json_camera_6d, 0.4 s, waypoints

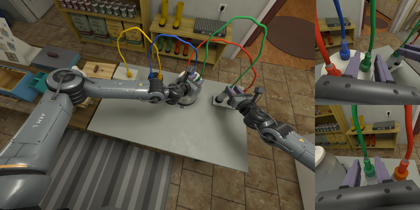R 393 -86 656, -4 -68 73, 100 -4 2, 35. L 206 -130 629, 68 -42 60, 68 66 -31, 35. Base. Camera 736, 0 -42 -91
{"right": {"position": [0.393, -0.086, 0.656], "rotation": [-0.014, -0.728, -0.686, 0.999, -0.037, 0.019], "gripper": 0.035}, "left": {"position": [0.206, -0.130, 0.629], "rotation": [0.264, -0.622, -0.737, 0.680, 0.662, -0.315], "gripper": 0.035}, "base": [0.000, 0.000, 0.000]}

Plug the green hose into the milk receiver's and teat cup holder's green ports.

{"right": {"position": [0.396, -0.019, 0.598], "rotation": [-0.019, -0.809, -0.588, 0.999, -0.036, 0.018], "gripper": 0.035}, "left": {"position": [0.144, -0.088, 0.582], "rotation": [0.354, -0.673, -0.650, 0.680, 0.662, -0.315], "gripper": 0.035}, "base": [0.000, 0.000, 0.000]}
